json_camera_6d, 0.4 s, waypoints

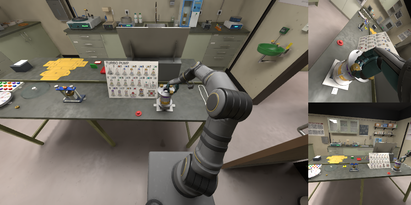R 119 -76 702, -5 63 77, -95 -27 16, 21, tips 12 21 105, 21 54 105, 5 55 105. Base. Head 0 50. Camera 687, 0 -64 -77
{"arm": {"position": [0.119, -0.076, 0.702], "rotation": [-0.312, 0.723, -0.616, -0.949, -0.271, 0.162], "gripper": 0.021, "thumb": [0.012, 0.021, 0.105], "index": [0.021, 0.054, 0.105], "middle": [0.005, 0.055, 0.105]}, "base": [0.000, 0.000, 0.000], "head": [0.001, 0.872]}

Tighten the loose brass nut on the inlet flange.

{"arm": {"position": [0.119, -0.075, 0.700], "rotation": [-0.940, 0.261, -0.219, -0.340, -0.748, 0.570], "gripper": 0.006, "thumb": [0.014, 0.026, 0.104], "index": [0.019, 0.052, 0.105], "middle": [0.006, 0.055, 0.105]}, "base": [0.000, -0.001, 0.000], "head": [0.012, 0.872]}
